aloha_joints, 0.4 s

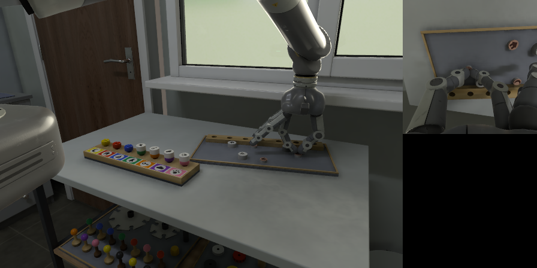R joints 45 68 19 55 -40 70 -132, 649 -423 39, 0 0 -100, 6 100 0, 0, tips 0 -12 176, 30 124 157, 0 9 178, -30 125 157. Torso joints 768. Base. Camera -116 -360 351, 90 27 -35, 28 -96 -2
[0.780, 1.189, 0.340, 0.966, -0.705, 1.219, -2.297, 0.00, 0.000, -0.012, 0.176, 0.030, 0.124, 0.157, 0.000, 0.009, 0.178, -0.030, 0.125, 0.157, 0.768, 0.000, 0.000, 0.000]

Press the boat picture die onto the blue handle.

[0.778, 1.111, 0.346, 1.083, -0.693, 1.179, -2.244, 0.00, 0.000, 0.021, 0.155, 0.030, 0.113, 0.167, 0.000, -0.039, 0.142, -0.030, 0.113, 0.166, 0.768, 0.000, 0.000, 0.000]
